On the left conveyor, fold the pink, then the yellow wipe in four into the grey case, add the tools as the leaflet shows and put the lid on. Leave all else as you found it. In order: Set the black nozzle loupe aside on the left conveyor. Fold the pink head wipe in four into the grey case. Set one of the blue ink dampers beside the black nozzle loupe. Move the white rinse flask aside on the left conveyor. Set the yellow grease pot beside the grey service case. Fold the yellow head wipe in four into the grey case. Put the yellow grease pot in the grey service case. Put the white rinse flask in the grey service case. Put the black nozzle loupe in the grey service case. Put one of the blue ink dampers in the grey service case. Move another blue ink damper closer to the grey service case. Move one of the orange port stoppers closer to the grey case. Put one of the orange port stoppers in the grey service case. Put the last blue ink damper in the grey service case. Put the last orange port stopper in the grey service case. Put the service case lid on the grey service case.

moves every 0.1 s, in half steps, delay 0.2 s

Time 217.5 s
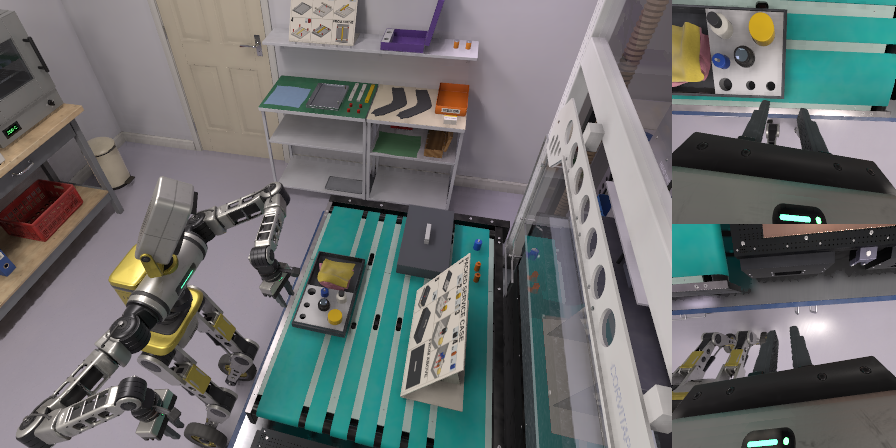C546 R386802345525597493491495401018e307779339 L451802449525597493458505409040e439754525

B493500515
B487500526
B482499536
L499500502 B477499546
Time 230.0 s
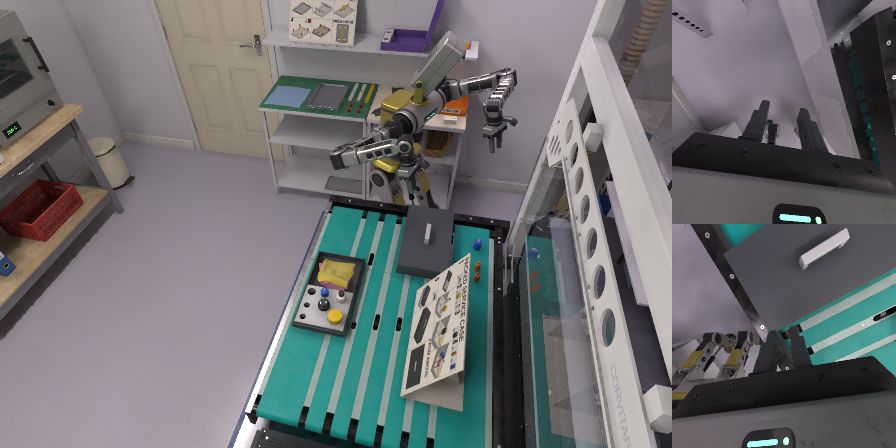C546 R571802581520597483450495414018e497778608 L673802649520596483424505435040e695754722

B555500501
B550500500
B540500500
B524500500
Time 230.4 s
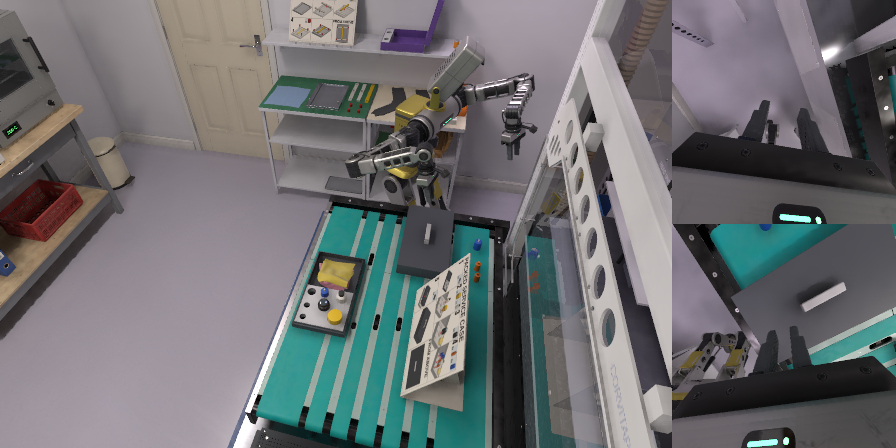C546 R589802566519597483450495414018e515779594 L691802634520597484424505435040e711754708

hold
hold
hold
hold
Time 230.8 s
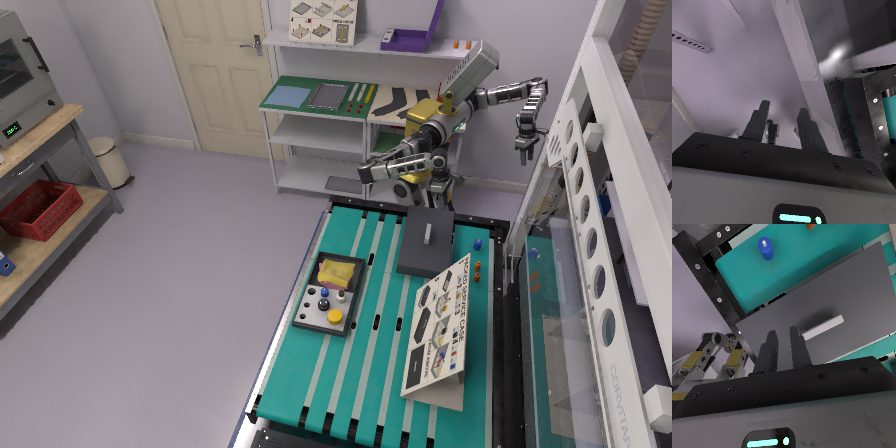C546 R598802559519597484450495414018e524778586 L700803626520597484424505435040e721754700

hold
hold
R535498481505500504536
R570496462508500510500
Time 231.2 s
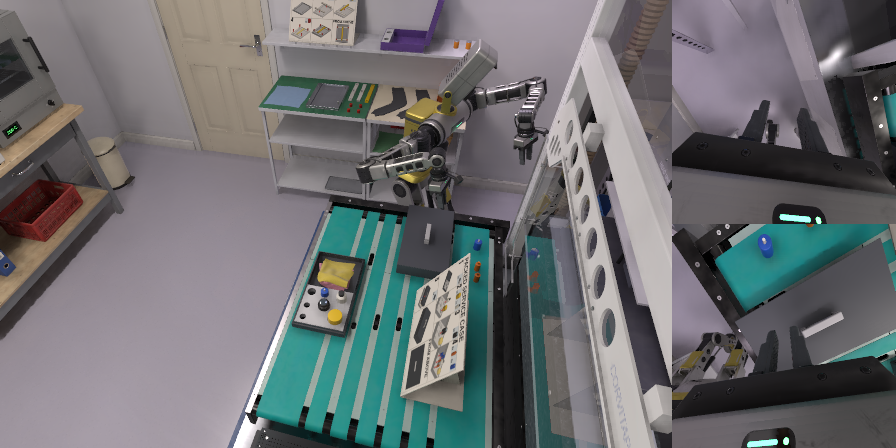C546 R597802559519597483450495414018e523778587 L699802627520597484424505435040e720754701

R588498452509500513500
R586496456510500511500
R583494457508500510500
R582496454508500510500
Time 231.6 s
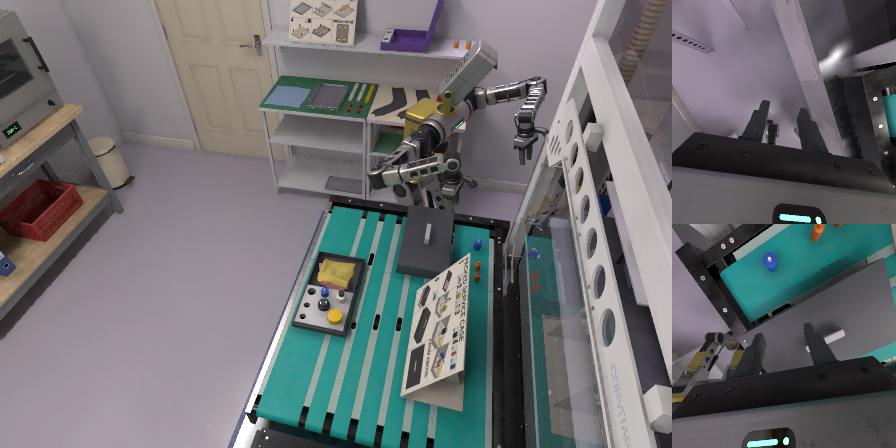C546 R609802553514598488450497413054e537777573 L700802627520597484424505435040e720754701

R582506454508500510500e603492461
R576520458508500510500e591492473
R553550471507500510500
R526580486504500506500
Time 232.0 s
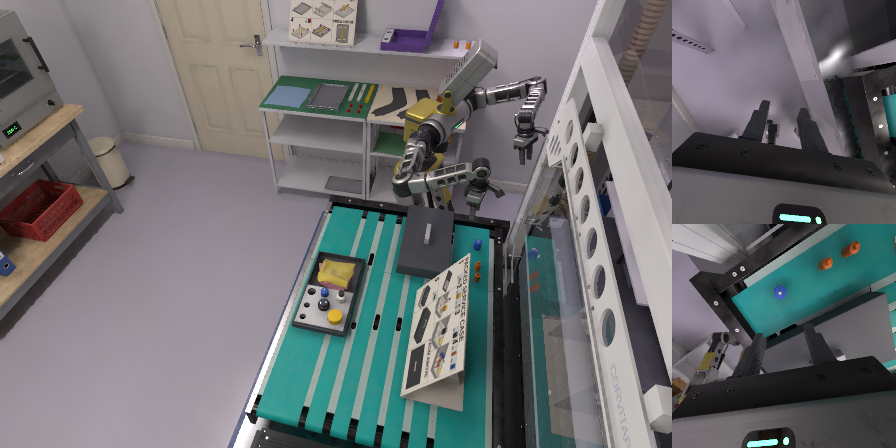C546 R627801543505600496450499413054e560775562 L700802627520597484424505435040e720754701

R507596494501500503500
R501592498
R498558499
R500520500
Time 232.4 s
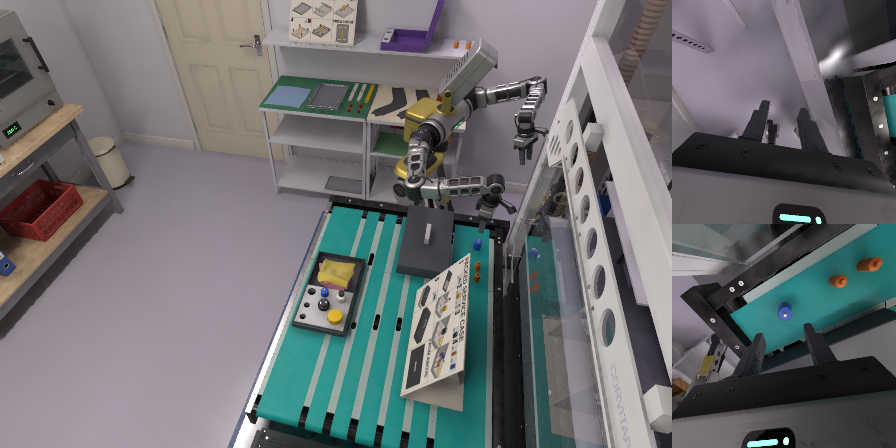C546 R635816539500600500450500413054e568779560 L699802627520597484424505435040e720754701

R500500500500500500500
hold
R500506500
R500532500
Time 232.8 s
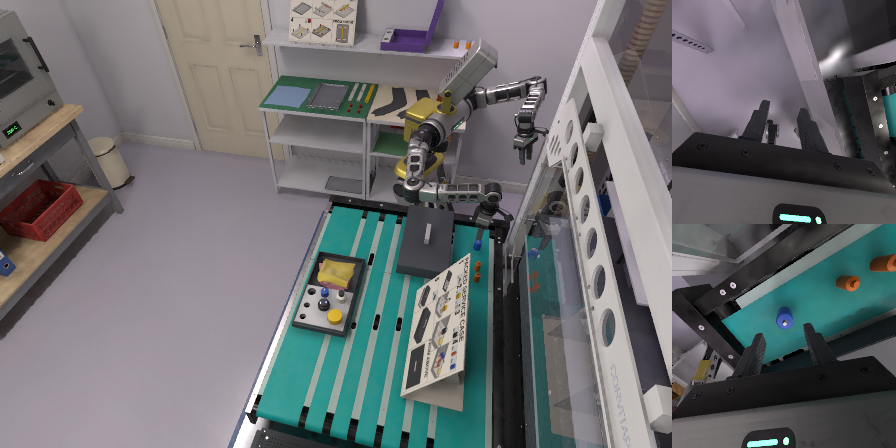C546 R635824539500600500450500413054e567781560 L699802627520597484424505435040e720754701

R501558498
R501564498
R500554500
R500534500
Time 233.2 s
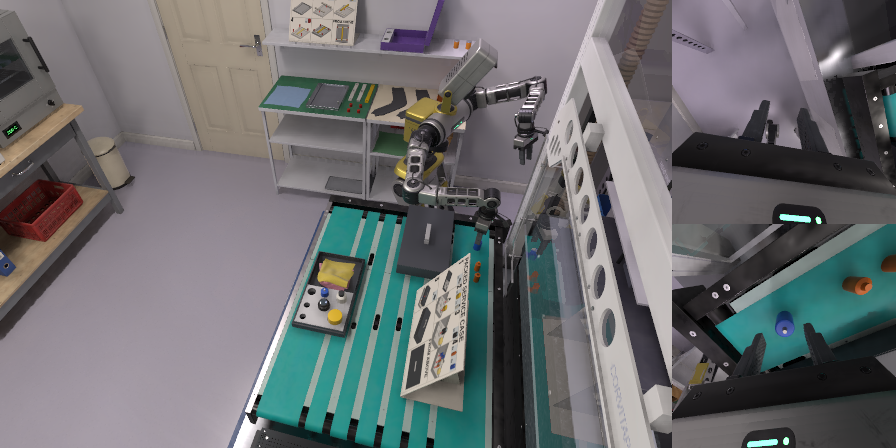C546 R635832539500600500450500413054e567783561 L699802627520597484424505435040e720754701

R500516500500500500471
R500506500
R500504500
hold
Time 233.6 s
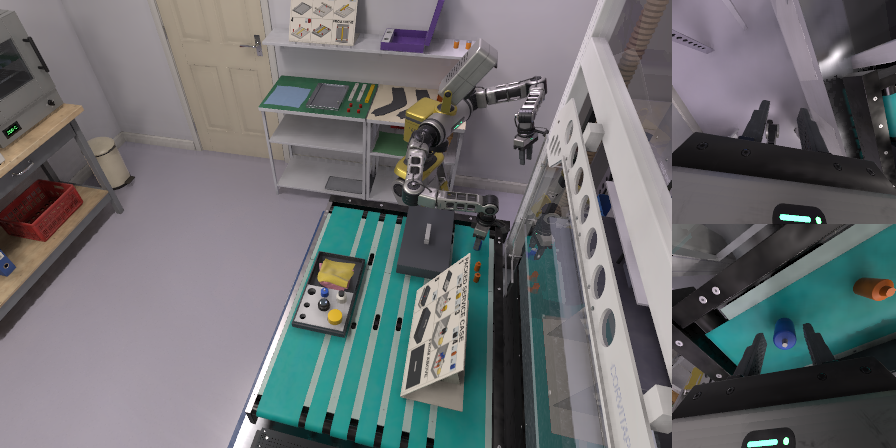C546 R635838539500600500450500413036e566785561 L699802627520597484424505435040e720753701

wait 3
R500454500
R498408499
R497384501
R488392501
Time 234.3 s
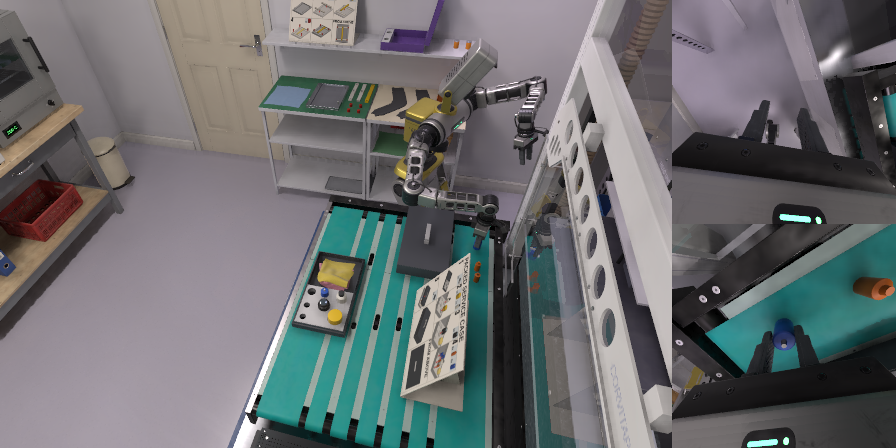C546 R635835539500600500450500413029e566784561 L699802627520597484424505435040e720754701

R456416495
R420446492
R396476492
R390492492
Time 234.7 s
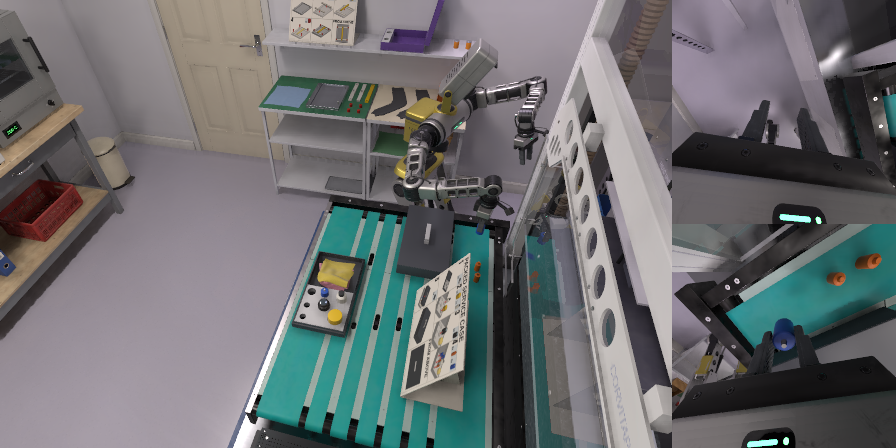C546 R631813539500600500451500413029e565778561 L700802627520597484424505435040e720754701

R388500491
R387502493
R387500493
R388500491e429500551
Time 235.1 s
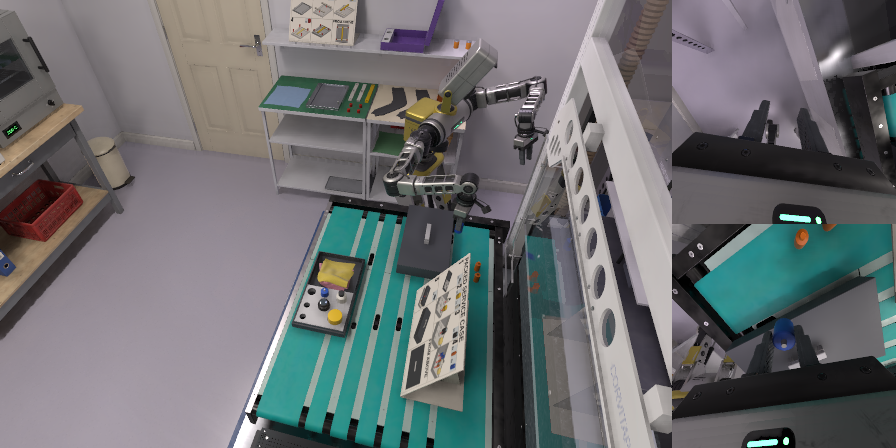C546 R608810537500600500450500413029e546777568 L699802627520597484424505435040e720754701

R388500491e436504550
R388500491e443504553
R387500493e449500554
R387500493e456494553
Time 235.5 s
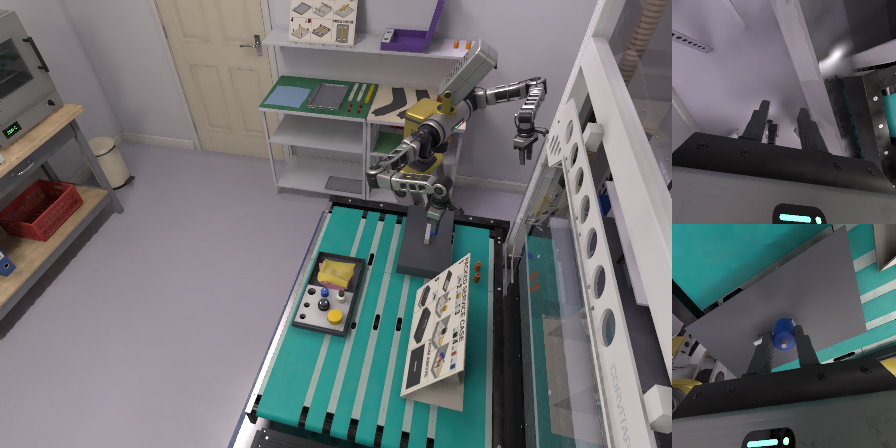C546 R583810535500600500450500413029e531777579 L700802627520597484424505435040e720754701

R388500491e460482554
R388502491e464468554
R390504492e471466549
R394512491
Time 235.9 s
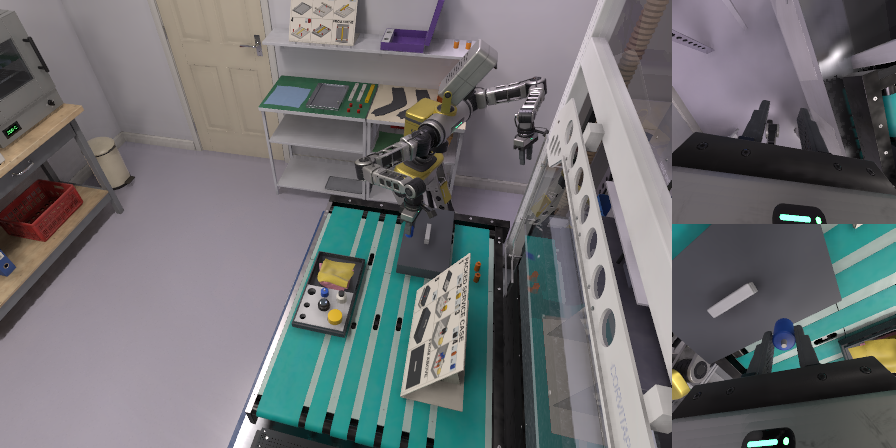C546 R559810533500600500450500413029e520775590 L699802627520597484424505435040e720754701

R422548493
R453582496
R479594497
R494590499
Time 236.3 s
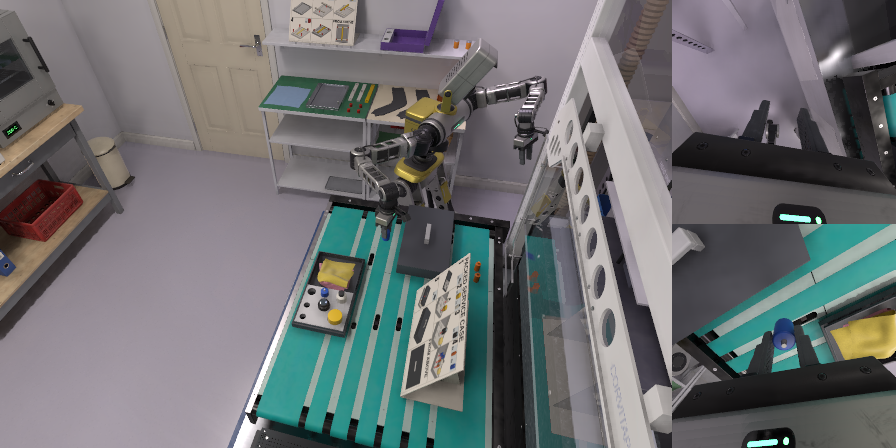C546 R538815531500600500450501413029e516771599 L699802627520597484424505435040e720753701

R502576501e499510502
R502558501e501510498
R502534501e500508500
R500516500500500500519
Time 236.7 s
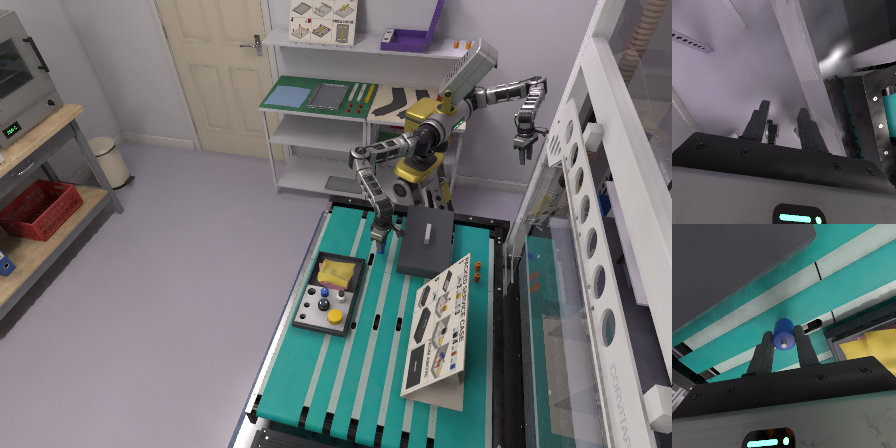C546 R535834531500600500450500413029e515772600 L699802627520597484424505435040e720754701

hold
R501502498
hold
hold
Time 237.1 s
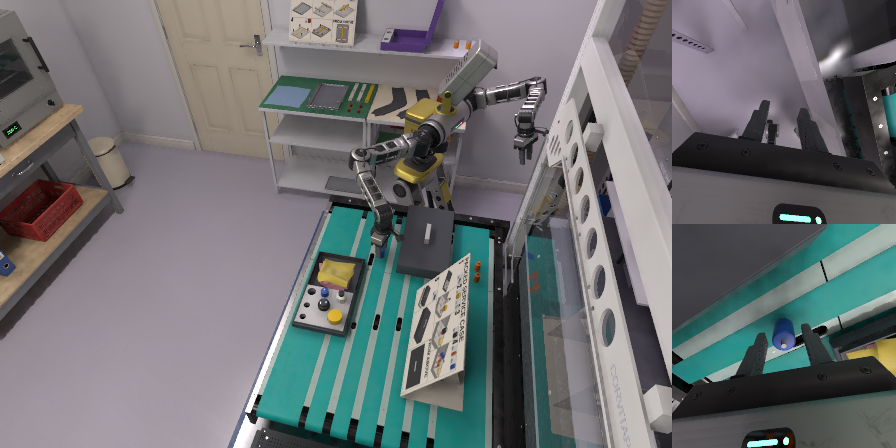C546 R535838531500600500450500413048e515773600 L699802627520597484424505435040e720754701

hold
hold
hold
R499500502
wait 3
R502454501498500499497
R510412498499502497500
R539416487497504497500
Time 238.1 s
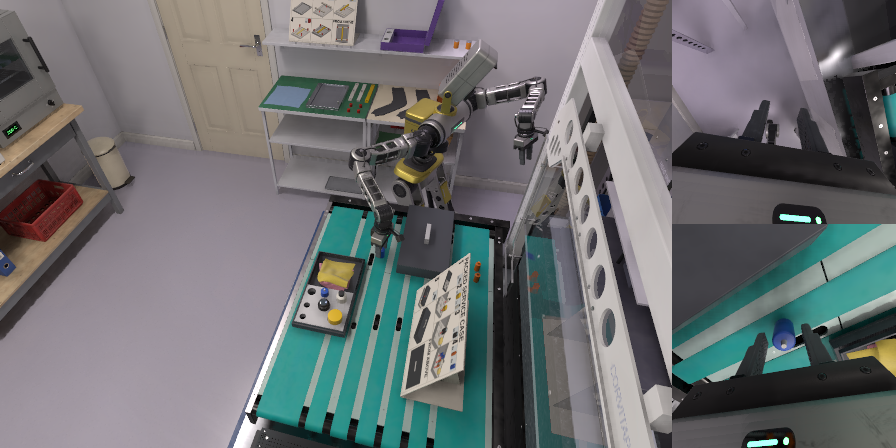C546 R535839531500600500450500413048e515773600 L699802627520597484424505435040e720754701

R572446471497504497500e520508461
R594476462497506497500
R602494459496506494500
R604502459496506494500
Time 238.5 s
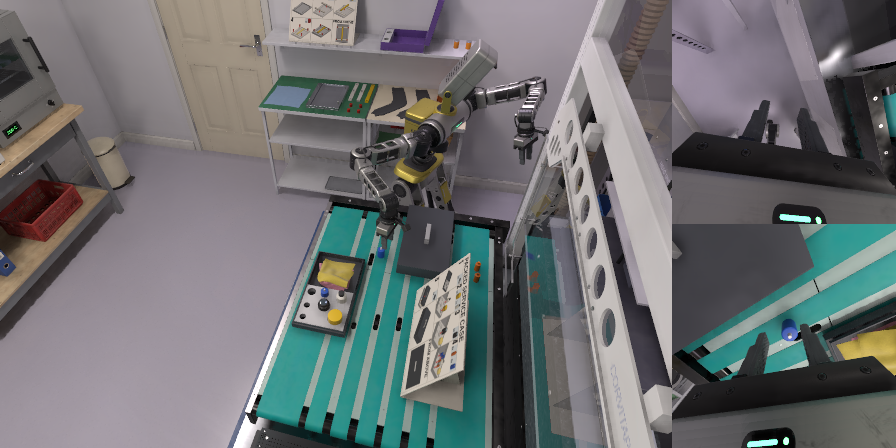C546 R543823528502600498449499414045e517772597 L699802627520597484424505435040e720754701

R606502460496506494500
R606504460496506494500
R606504460496506494500
R604502459494506495500
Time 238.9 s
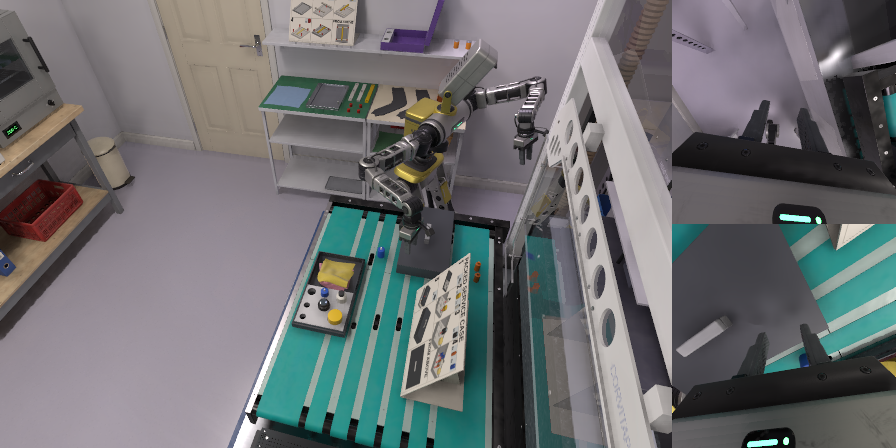C546 R565822520506600495445499417045e526774584 L699802627520597484424505435040e720754701

R604502459494504495500
R604502459496504494500
R606504460496506494500
R606502460494506493500
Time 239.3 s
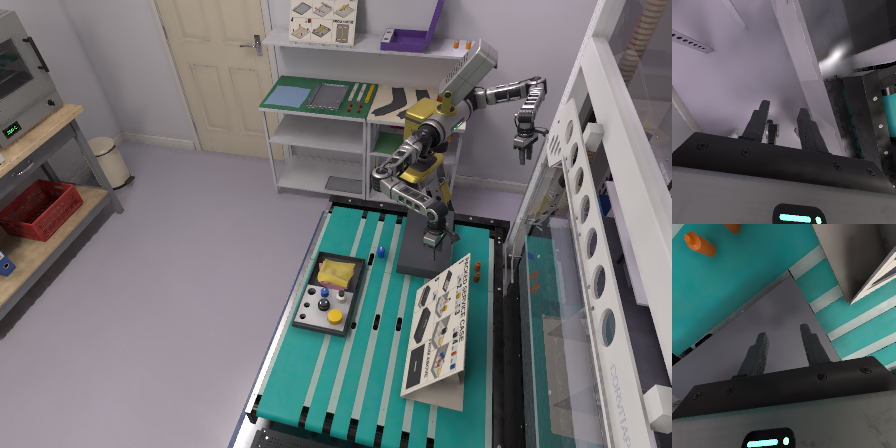C546 R588823511510599492441499419045e539778572 L699802627520597484424505435040e720754701

R604502459494506493500e585506464
R604502459496506494500
R599502461495504496500
R561502477
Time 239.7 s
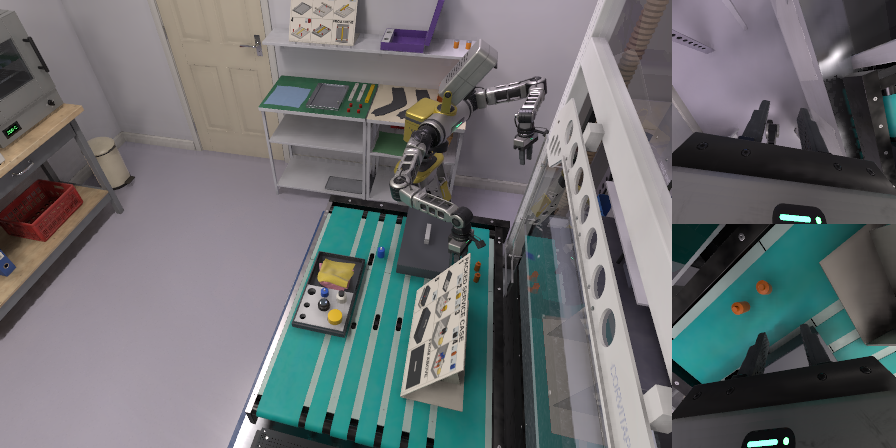C546 R611824503514598489438500422045e557781563 L699802627520597484424505435040e720754701

R519500491
hold
hold
R503530499
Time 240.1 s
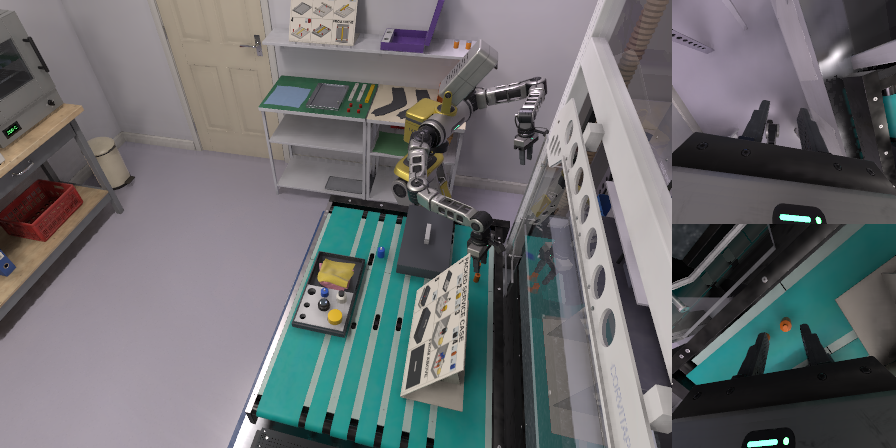C546 R625824497515598487436500423045e571781560 L700802627520597484424505435040e720754701

R503558499
R500564500
R500550500
R500532500
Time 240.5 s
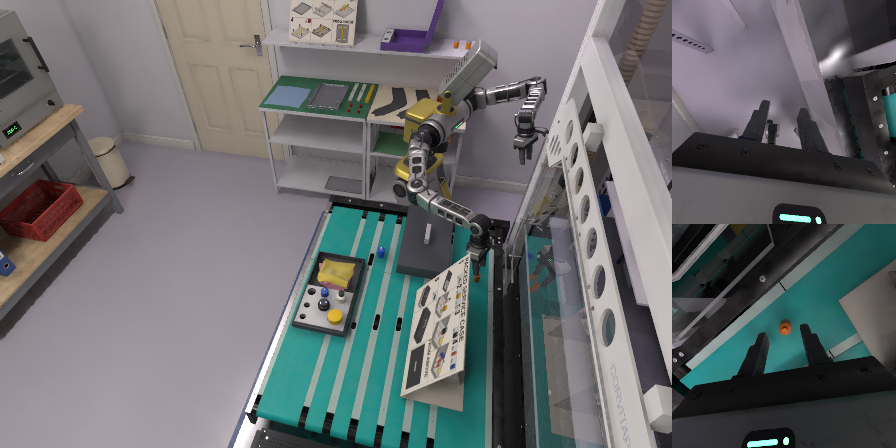C546 R625830497515598487436500423045e571784560 L699802627520597484424505435040e720754701

R500516500501500498471
R500506500
R500502500
hold
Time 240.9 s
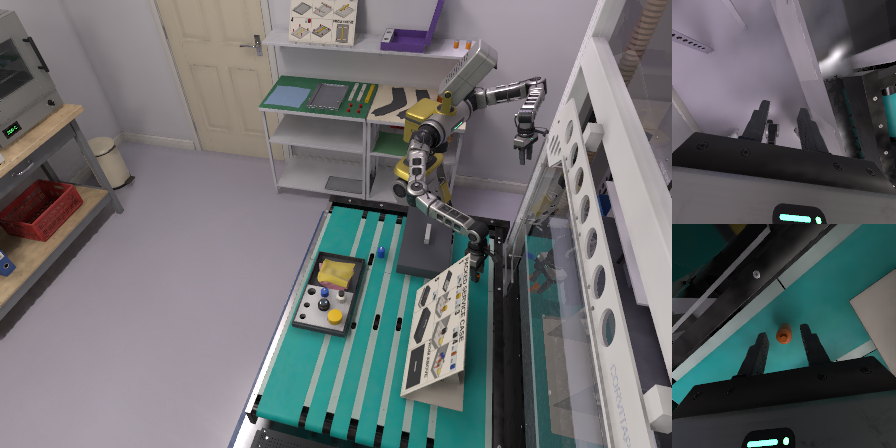C546 R625838497516598487436500423037e570786560 L699802627520597484424505435040e720754701

hold
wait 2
R500456500
R496412500
R479398502
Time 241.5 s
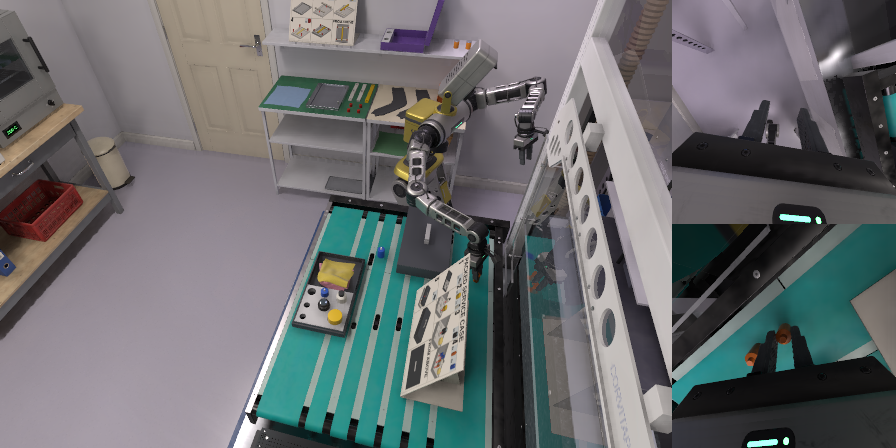C546 R625837497516598487436500423020e570786560 L699802627520597484424505435040e720754701

R456416504
R427450506
R405480512
R393498513
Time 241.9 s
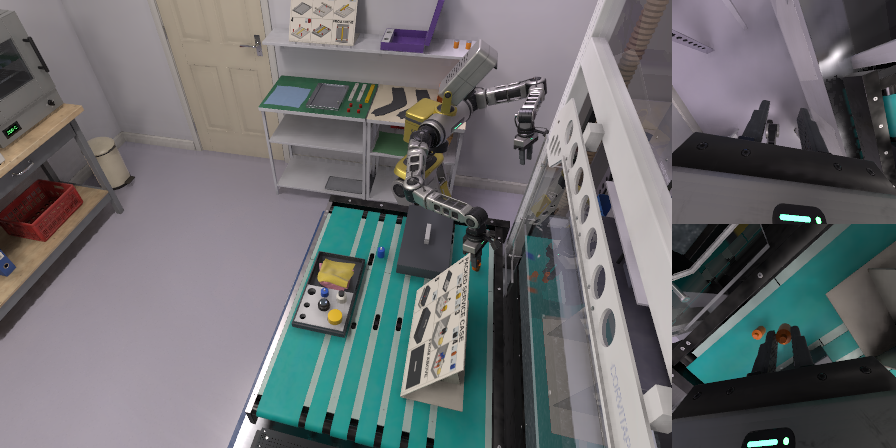C546 R618818498516598487436500423020e567780560 L700802627520597484424505435040e720754701

R393500513500500500500
R394500511
R394500511
R391500512
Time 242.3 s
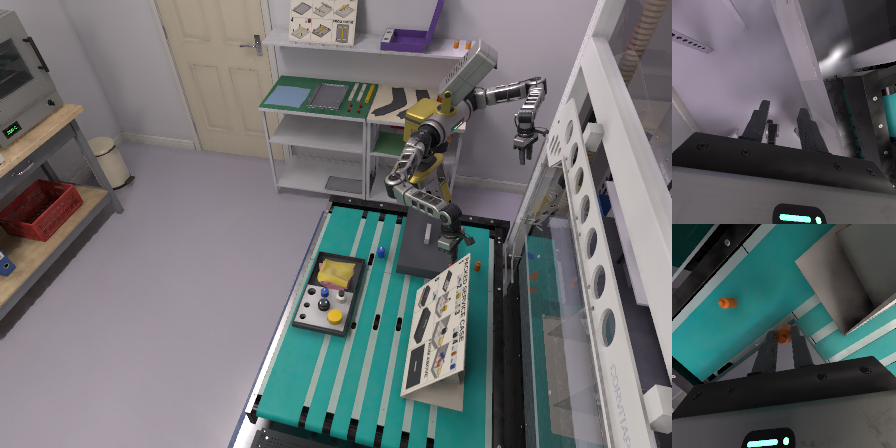C546 R596817500516598486436500423020e550779566 L699802627520597484424505435040e720754701

R391500512
R394500511
R394500511
R391502512
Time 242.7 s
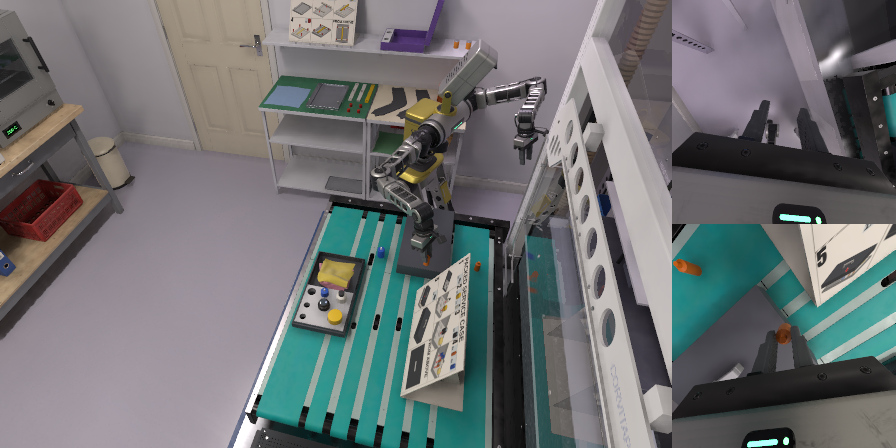C546 R572817503517598487436500423020e536778574 L699802627520597484424505435040e720754701

R393500513
R394500511e473498525
R394504511e479502521
R403522511
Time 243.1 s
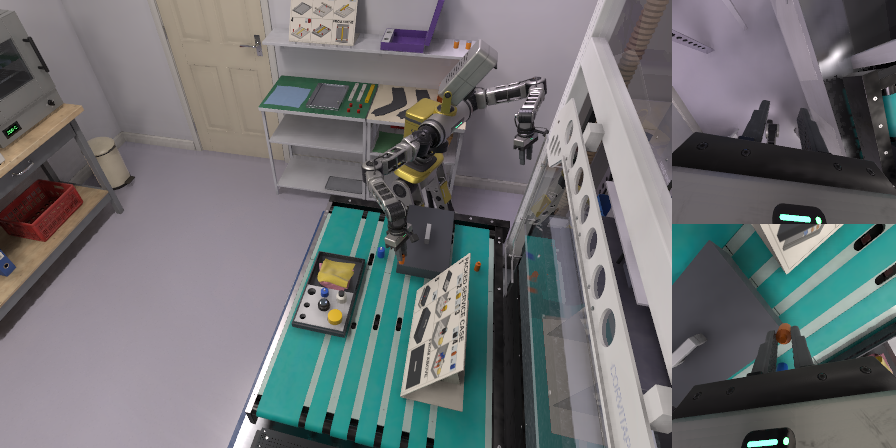C546 R549817505516598487436500423020e528775582 L699802627520597484424505435040e720754701

R419544509
R452564505
R482576501
R497570501
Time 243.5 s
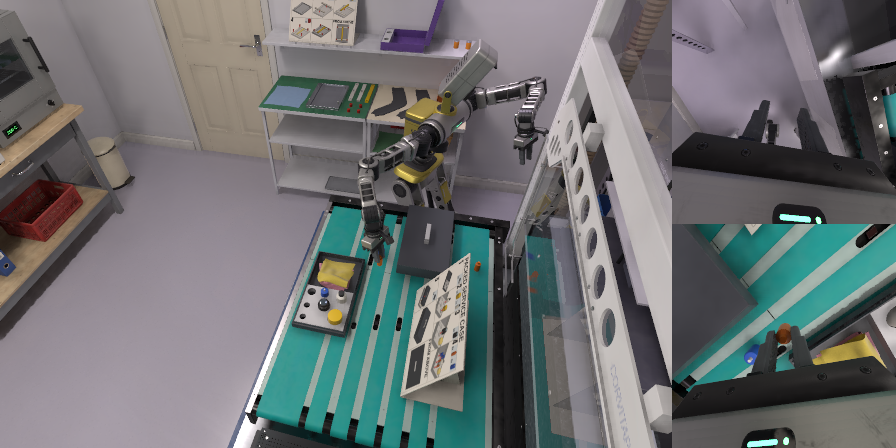C546 R530823507517598487436500423020e524775586 L699802627520597484424505435040e720754701

R499554502
R500532500
R500514500500500500519
R503506499
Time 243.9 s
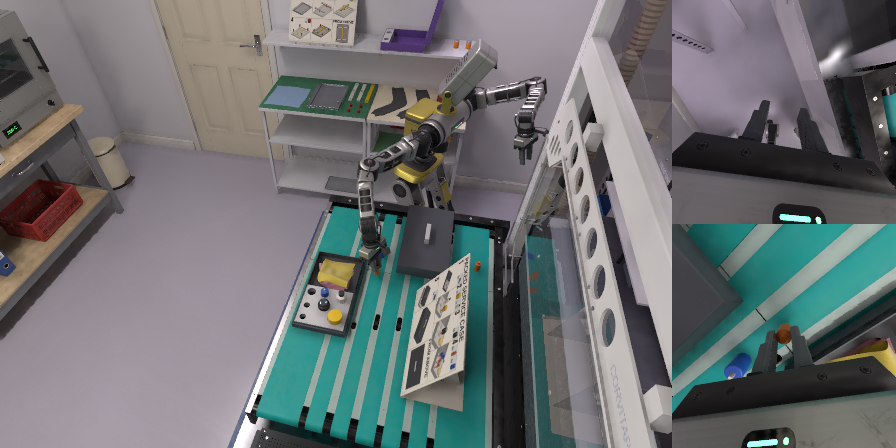C546 R529837508516598487436500423020e523776587 L699802627520597484424505435040e720754701

hold
hold
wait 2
R502456501500500500506
R508418501498498499500
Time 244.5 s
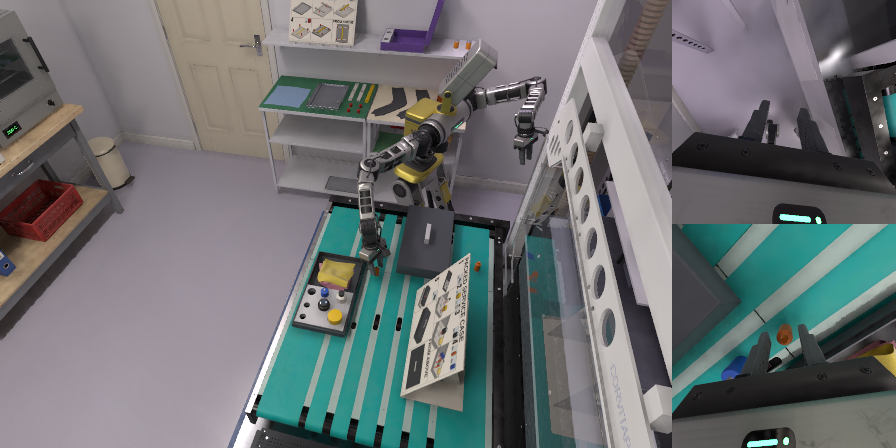C546 R529838507516598487436500423039e524776586 L699802627520597484424505435040e720754701

R534418502499494497500e498500505
R567444502500492496500
R592472500498490495500
R601492504498490495500
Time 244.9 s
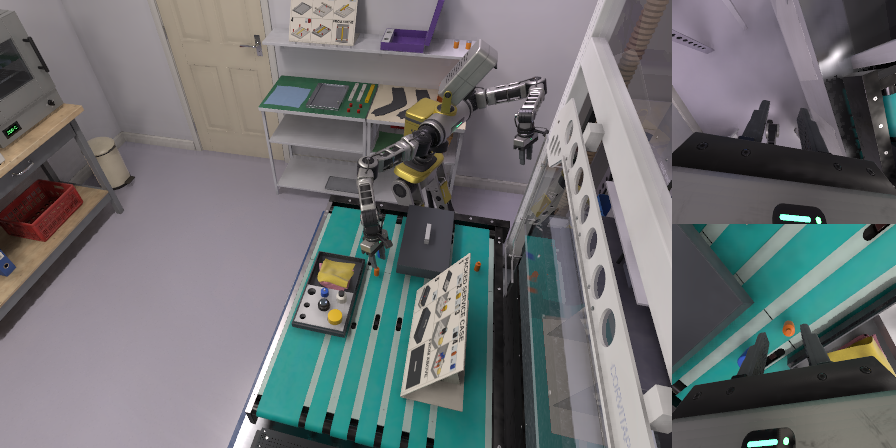C546 R532825508517598486438500422045e523776587 L699802627520597484424505435040e720754701

R605500506498490495500
R606502504498490495500
R607502502497488492500
R607502502497488492500
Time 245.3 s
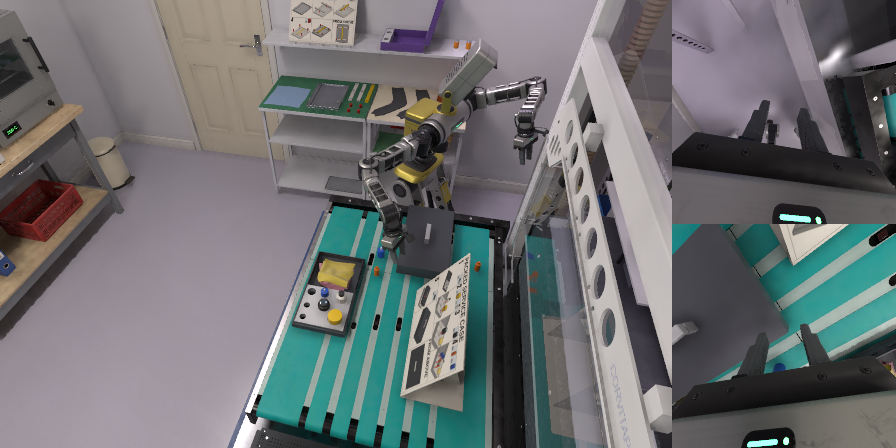C546 R553822508522597486444501417045e524776586 L699802627520597484424505435040e720754701

R606502504498490495500
R606502504498490495500
R604502503496490494500
R604502503496490494500
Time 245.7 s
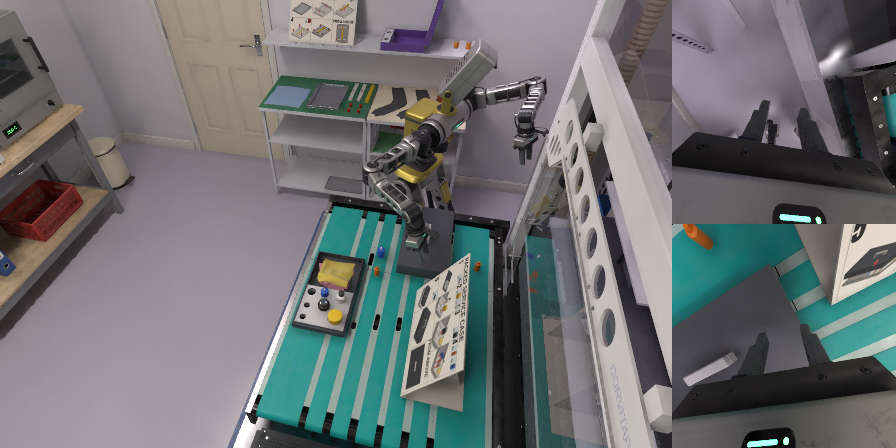C546 R576822509527595487450502413045e529776581 L699802627520597484424505435040e720754701

R605502506496490494500
R606502504496490494500
R604502503496490494500
R604502503496490494500
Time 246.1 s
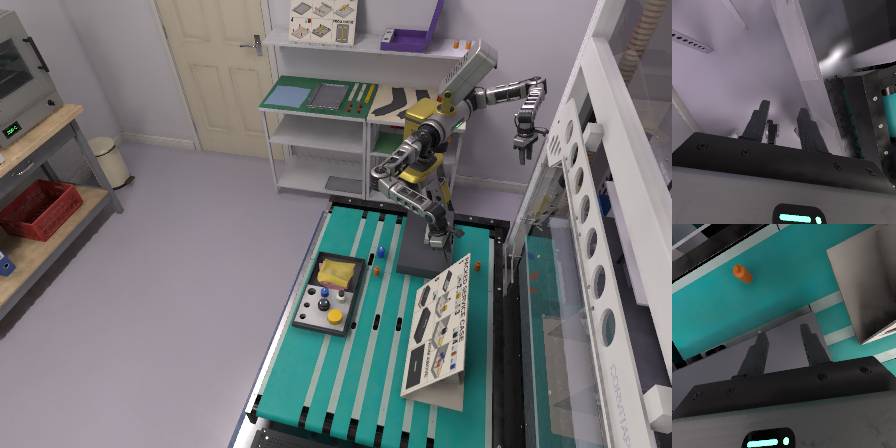C546 R599823510532594486457502410045e537778574 L699802627520597484424505435040e720754701

R604502503496490494500
R597502504495492496500e555504470
R561500501497496497500e536500483
R522498501e511498494
